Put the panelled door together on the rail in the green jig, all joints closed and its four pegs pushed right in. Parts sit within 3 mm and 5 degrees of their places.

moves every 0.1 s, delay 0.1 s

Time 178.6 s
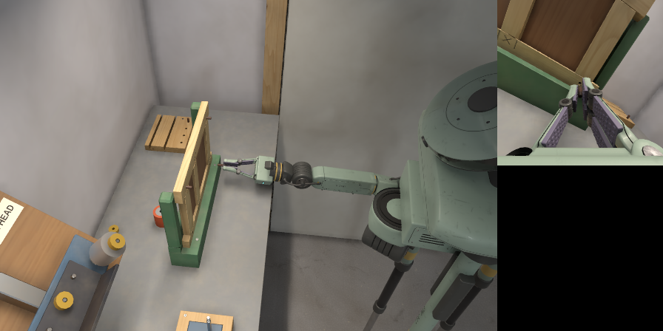C546 R489748489401487504510450586007e639763475

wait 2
R500500500500500499500
R500499499500501497500
R499498498499502496500
R500498499499503496500
R500498499500503497500
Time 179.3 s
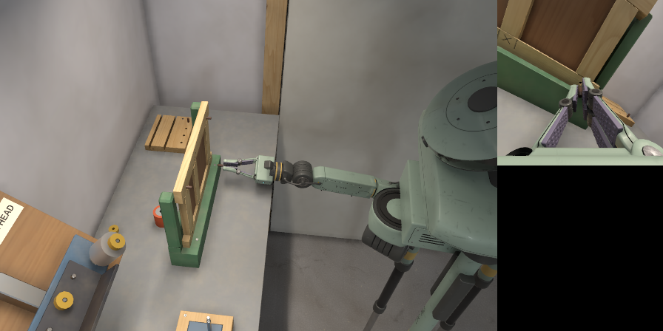C546 R489747489401492506510450586007e637772471

R500498499500502497500
R500498498499502496500
R500498499499502496500
R500498500500502497500
R500499499500502497500
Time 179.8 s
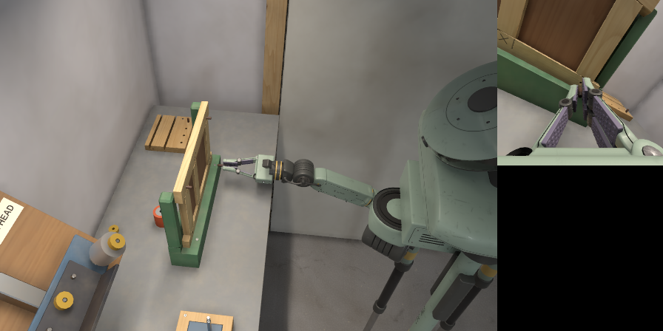C546 R489746488401498510510450586007e633779467

hold
hold
R499499500
hold
R500500500
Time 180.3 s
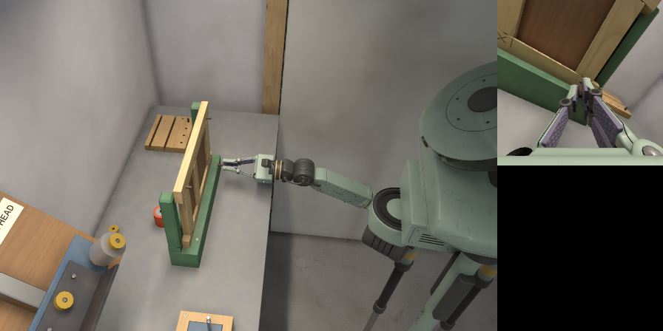C546 R489746488401500512510450586007e632781467

hold
hold
hold
R495499500
R491499501500500499500
R489499501
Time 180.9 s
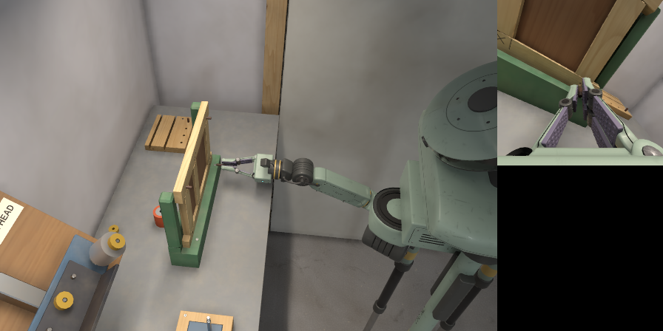C546 R488746488401500512510450586007e631781467

R490499501
R493500501
R495501501
R496501501
R496501501
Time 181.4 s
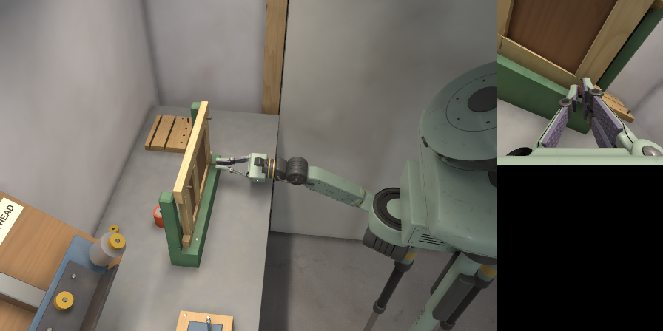C546 R483746489401501512510450586007e626782469

R496501501
R497500500
R498500500
hold
hold
R494500501
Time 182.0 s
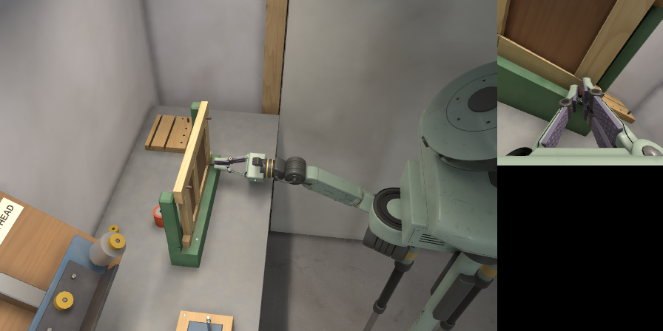C546 R482746489401501512510450586007e625782469

R490501501
R488502501
R487502502
R490502502
R493502501
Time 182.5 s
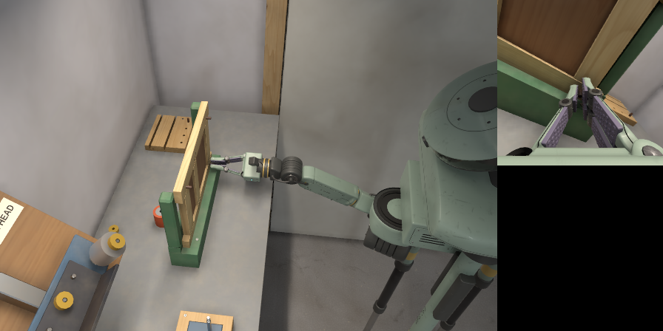C546 R479746490401501512510450586007e622782470

R494500501
hold
hold
R496501501
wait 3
R497502501
R499502500500500500510
hold
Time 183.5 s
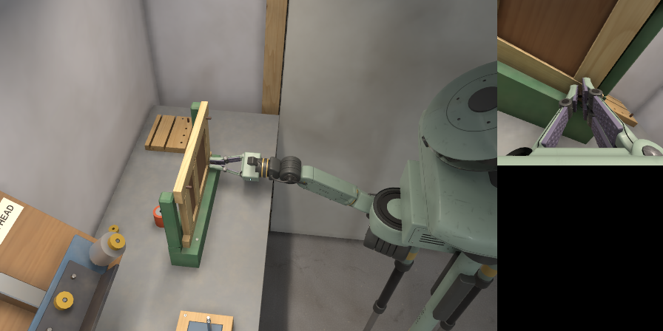C546 R479746490401501512510450586007e621782470

R499501500
hold
R501500500
R506500500
R511500499500500500503
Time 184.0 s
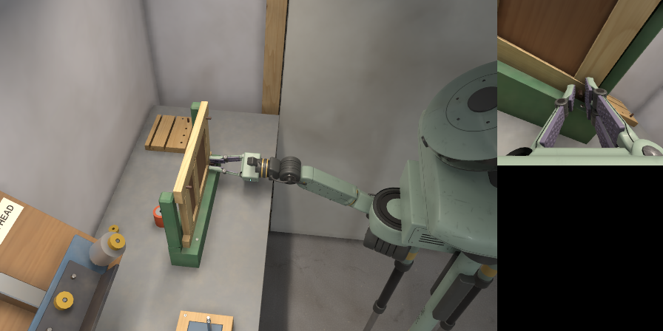C546 R479746490401501512510450586017e622782470

R516499498
R518499498500500501500
R515499498
R509500498
R505500499500499500500
